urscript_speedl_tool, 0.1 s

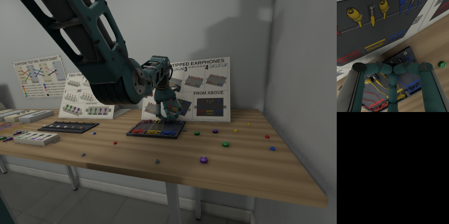R -12 232 627, 14 99 -5, 20 -8 -98, 6, tips 0 -11 136, 10 6 136, -10 6 137. Base. Camera 255, -3 30 95, 100 10 0

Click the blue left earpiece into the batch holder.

speedl(in_tool([0.002, -0.001, 0.012, 0.00, 0.00, 0.00]), a=5)
rq_move(246)
set_thumb([0.000, 0.000, 0.000])
set_index([0.000, 0.000, 0.000])
set_middle([0.000, 0.000, 0.000])
set_base([0.000, 0.000, 0.00])
